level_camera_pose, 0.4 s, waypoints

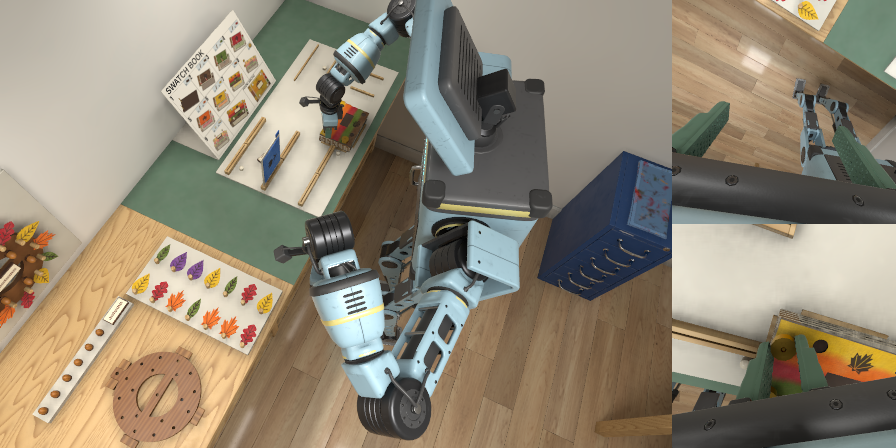R 46 1255 1005, 0 100 0, -10 0 100, 25. L 31 891 327, 0 100 0, 16 0 99, 110. Base. Camera 2120, 5 89 45, 100 -6 0
R512814501500600500490500600025 L508723332500600500516500599110 B500500500

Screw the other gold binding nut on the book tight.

R511814501500600500562500578000
